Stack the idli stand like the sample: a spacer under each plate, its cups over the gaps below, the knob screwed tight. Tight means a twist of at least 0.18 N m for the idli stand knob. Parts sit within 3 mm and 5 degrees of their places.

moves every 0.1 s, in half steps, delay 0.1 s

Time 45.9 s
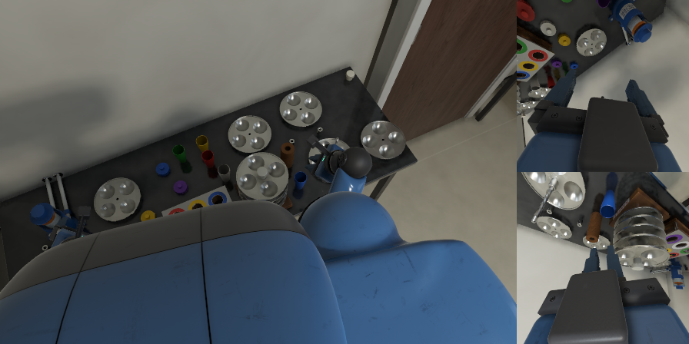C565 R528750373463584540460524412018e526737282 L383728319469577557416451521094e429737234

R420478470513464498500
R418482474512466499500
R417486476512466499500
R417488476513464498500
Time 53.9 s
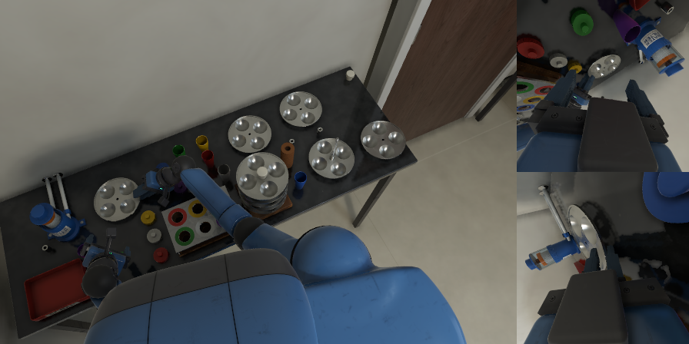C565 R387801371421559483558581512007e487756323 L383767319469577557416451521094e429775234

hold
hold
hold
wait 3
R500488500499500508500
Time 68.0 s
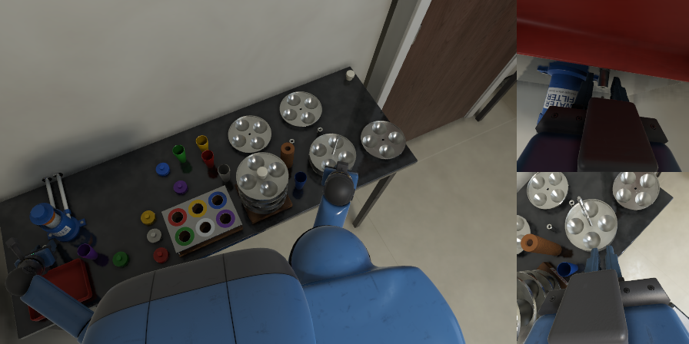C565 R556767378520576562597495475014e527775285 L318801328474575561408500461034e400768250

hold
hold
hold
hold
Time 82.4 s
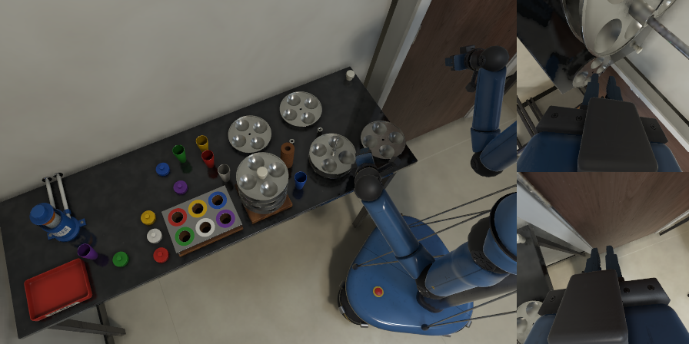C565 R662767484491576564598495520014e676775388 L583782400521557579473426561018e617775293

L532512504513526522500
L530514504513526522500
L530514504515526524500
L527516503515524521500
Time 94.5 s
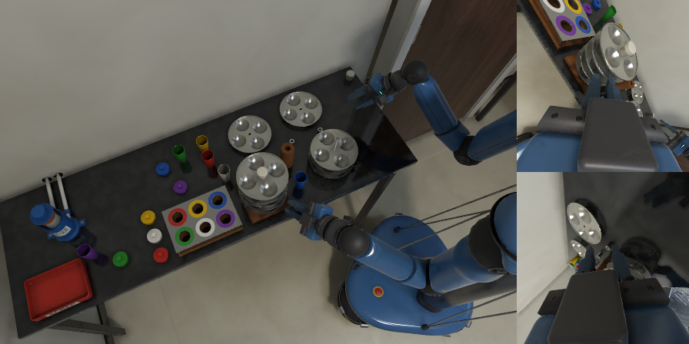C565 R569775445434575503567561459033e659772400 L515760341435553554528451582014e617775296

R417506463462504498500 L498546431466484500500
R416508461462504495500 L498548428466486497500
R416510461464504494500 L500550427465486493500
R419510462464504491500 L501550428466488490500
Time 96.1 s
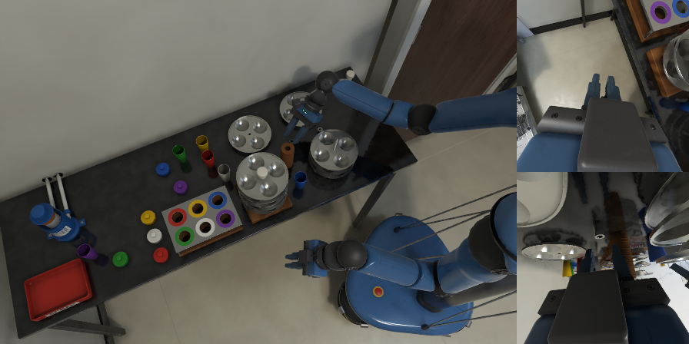C565 R520791420451574453569500427033e620750412 L514782310436576508508496600014e622775296

hold
R500516500
R501534502
R501538502
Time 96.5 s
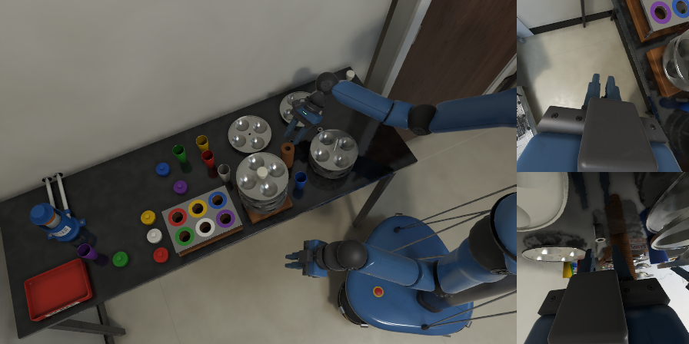C565 R520795420451574453569500427033e620750412 L514782310436576508508496600014e622775296

R498532501
R500524500
R500518500
hold
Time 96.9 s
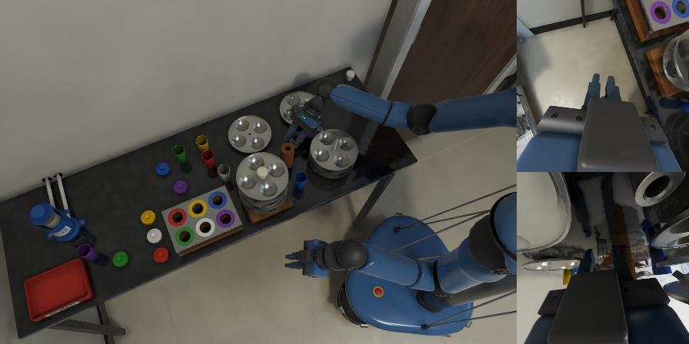C565 R520801420451574453569500427033e620750412 L514782310436576508508496600014e622775296

hold
hold
R502500499500502500467
hold
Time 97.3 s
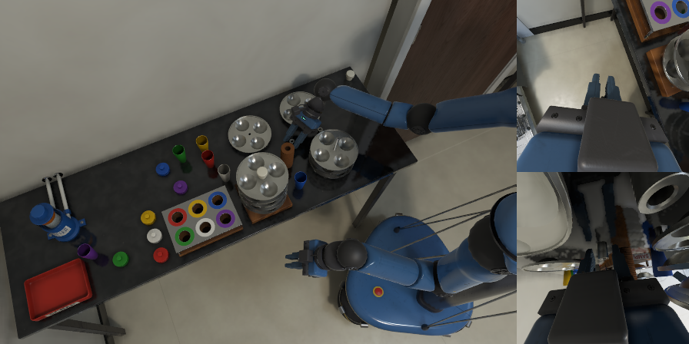C565 R520801420451574454568500427033e620750412 L514782310436576508508496600014e622775296

R500500500
hold
hold
hold
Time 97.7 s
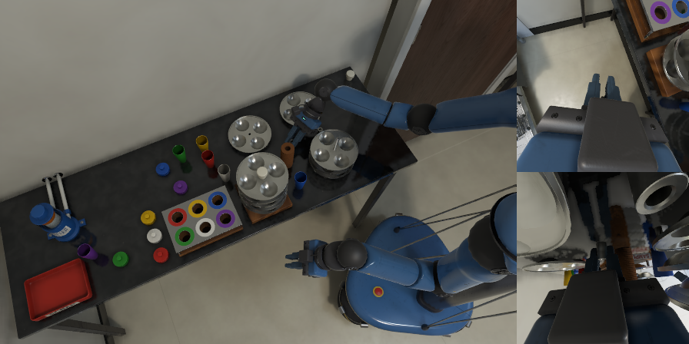C565 R520801420451574454568500427016e620750412 L514782310436576508508496600014e622775296

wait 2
R504468499
R509436496
R520418491500506500500
R531410485500512500500
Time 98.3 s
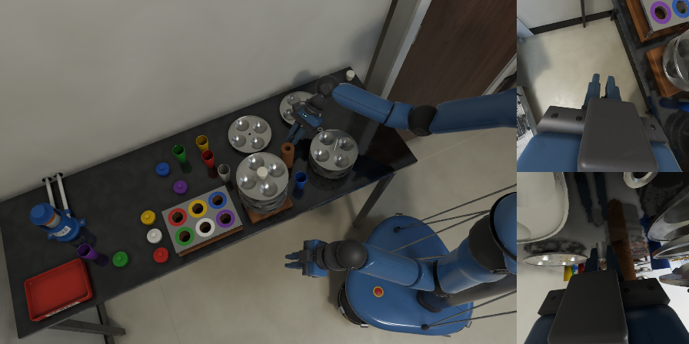C565 R521792420450574455567500426016e623753411 L514782310436576508508496600014e622775296

R542412480500520500500
R550418474498524501500
R557424470497526500500
R560428467499528498500
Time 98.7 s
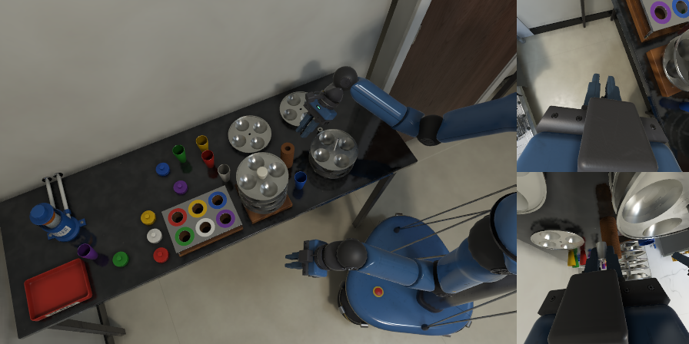C565 R531773415443574463555500416016e633761405 L514782310436576508508496600014e622775296

R563434465500528500500
R567440463500526500500
R563450465499524498500
R556464472499520498500
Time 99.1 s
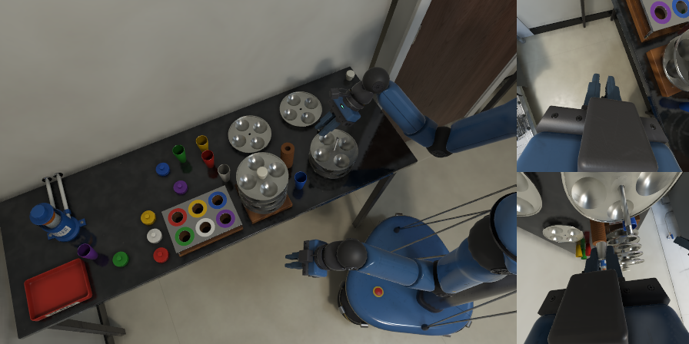C565 R545759408437574476536501407016e641767399 L514782310436576508508496600014e622775296

R541486478498514501500
R527502486500508500500
R513508494
R503508498
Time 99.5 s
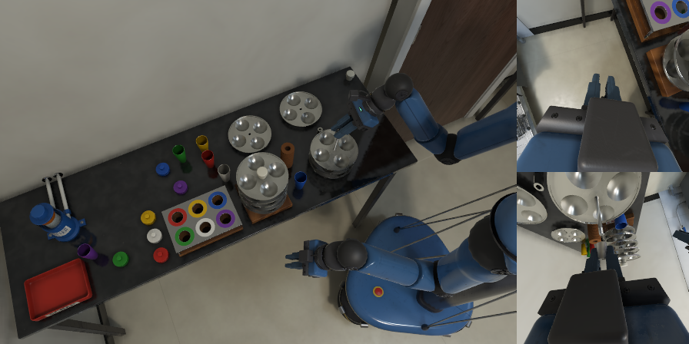C565 R553757404435574482527500404016e646769396 L514782310436576508508496600014e622775296

R499506498
hold
hold
hold
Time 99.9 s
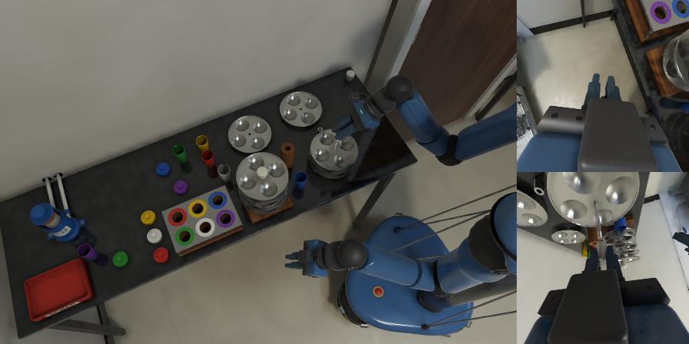C565 R553758404435574482527500404016e646769395 L514782310436576508508496600014e622775296

R500504500
R500512500
R501516502
R501516502498500501500
R500510500
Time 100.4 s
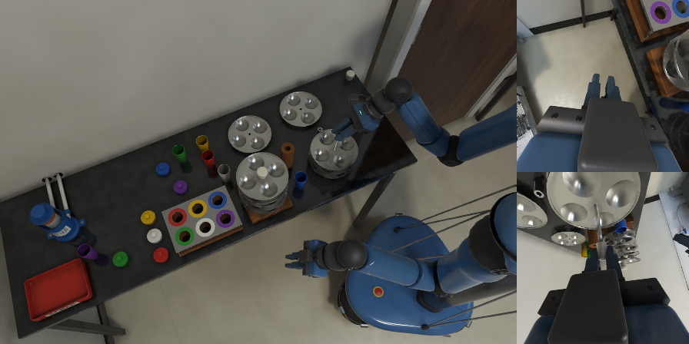C565 R553760404435574481527500404016e648770395 L514782310436576508508496600014e622775296

hold
hold
R500500500
R500502500
R500516500
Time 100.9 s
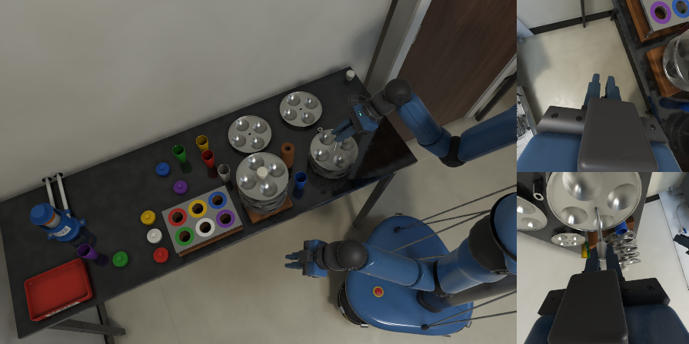C565 R553762404435573481528500404016e649770395 L514782310436576508508496600014e622775296

R500532500
R502546499
R502552499
R500550500
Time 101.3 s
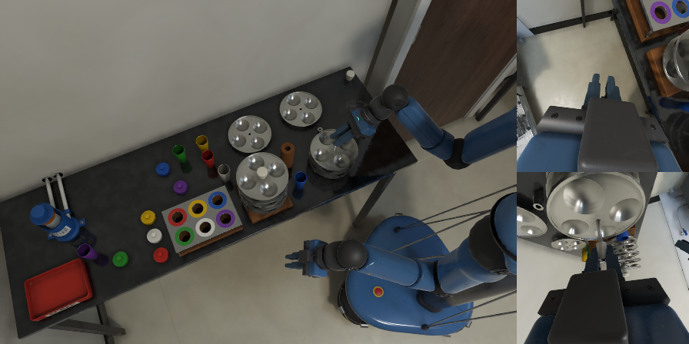C565 R553772404435573481528500404016e654772393 L514782310436576508508496600014e622775296

R500544500
R500534500
R500522500500500500518
R502512499
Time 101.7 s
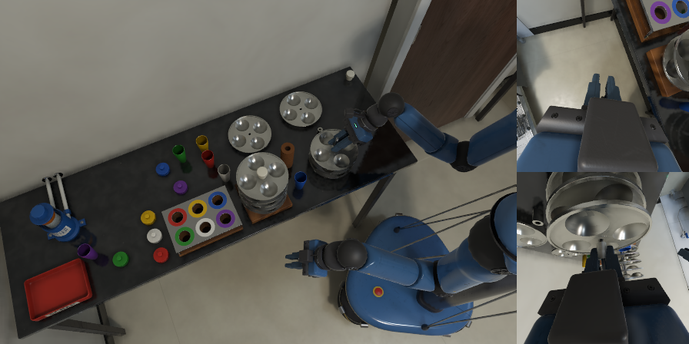C565 R553778404435573481528500404016e658773391 L514782310436576508508496600014e622775296

hold
hold
R500498500
hold
hold
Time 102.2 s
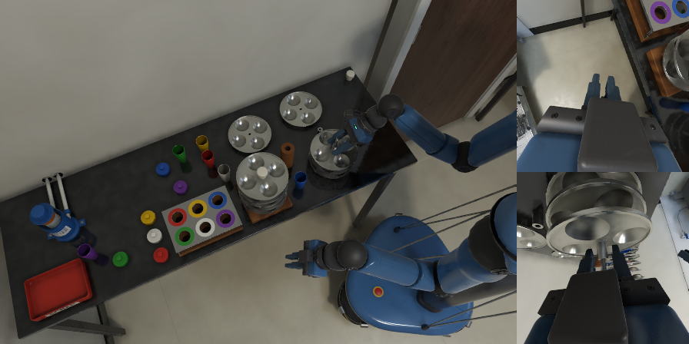C565 R553779404435573481528500404034e658773391 L514782310436576508508496600014e622775296

hold
R523476508
R547454518501498502500
R547458528511490505500
R533476536521480509484
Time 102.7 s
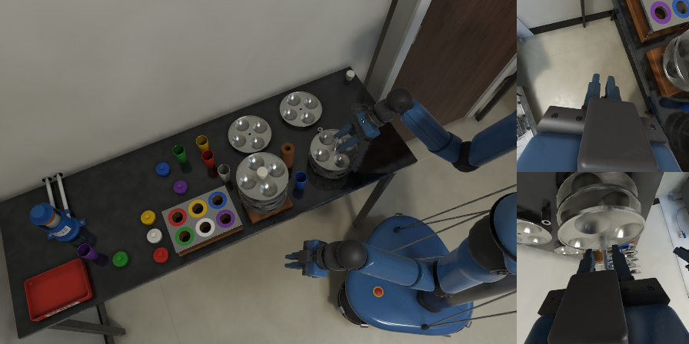C565 R561772407434573481531503405034e660773392 L514782310436576508509496600014e622775296

R499496540525474512500
R466508539525474512500
R447510532526476513500
R442508529528476512500
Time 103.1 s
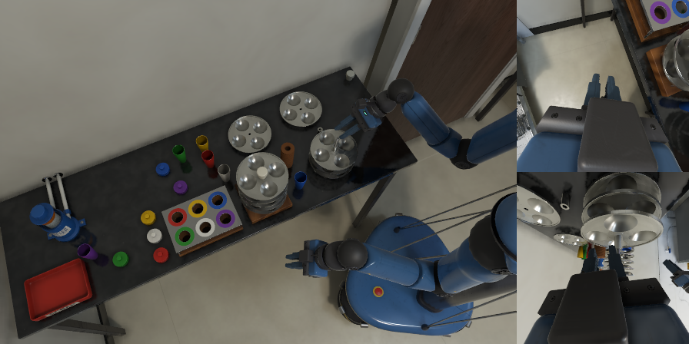C565 R556773415431570482547525415018e657773395 L514782310436576508508496600014e622775296

R442508526528476512500
R443510523528478512500
R443512520528478512500
R443512520528478512500
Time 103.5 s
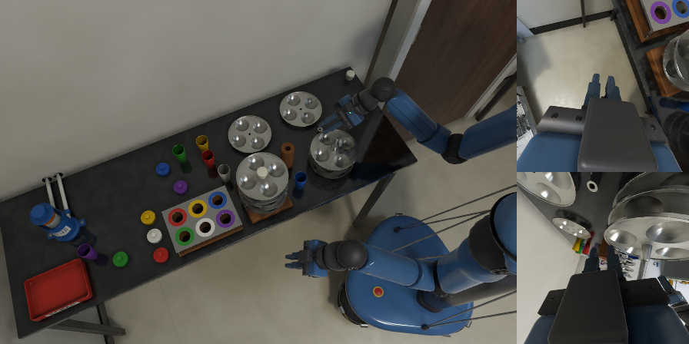C565 R543775421428568484558546432018e649770398 L514782310436576508508496600014e622775296

R443514523528478512500
R445516522530478511500
R446518521530478511500
R446518521530480511500
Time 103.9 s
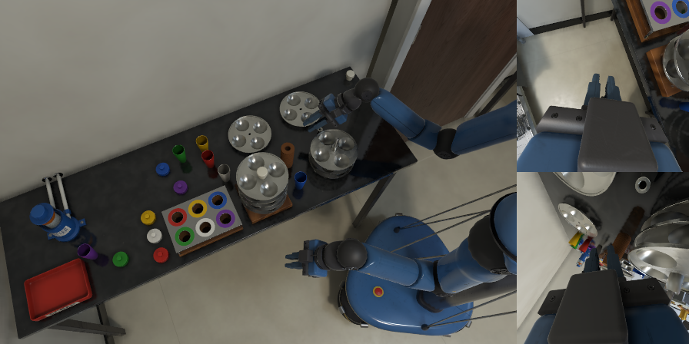C565 R529779426425564486563565458018e642767401 L514782310436576508508496600014e622775296

R446518521530480511500
R445520519531480510500
R445522519531480510500
R448522520531480510500
